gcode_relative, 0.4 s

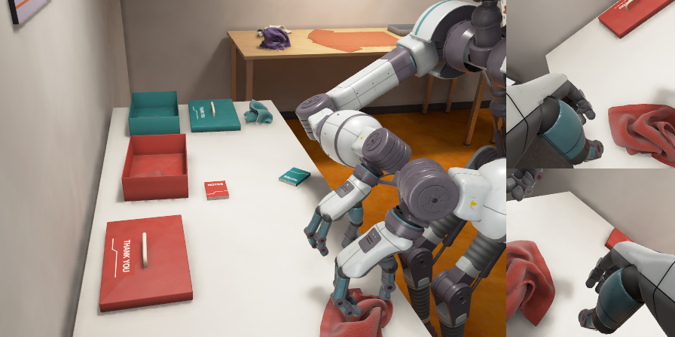R 659 243 111, 0 -1 -100, 100 -1 0, 41, tips 21 27 153, 30 88 155, 6 89 155. L 715 470 166, -25 4 -97, -96 14 25, 41, tips 22 -27 153, 29 -89 155, 6 -89 154. Base. Camera 1150 1022 789, -30 -83 -47, -94 33 2

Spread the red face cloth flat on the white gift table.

T1 G91 G1 X-16.2 Y56.0 Z-35.6 A0.0 B0.0 C0.0 S41.1
T2 G91 G1 X0.0 Y0.0 Z0.0 A0.0 B0.0 C0.0 S40.8
